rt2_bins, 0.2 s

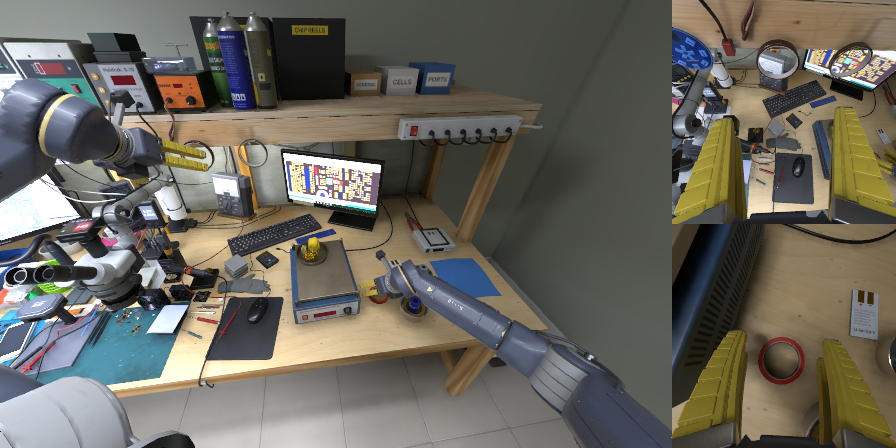R 686 76 42, 46 37 -81, 63 -78 0, 89. L 469 561 515, 74 29 -61, 46 -88 15, 110. Camera 102 29 740, 76 27 -59, 34 -94 0

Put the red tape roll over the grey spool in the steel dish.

0 128 128 116 128 128 128 51 128 128 128 128 128 128 0
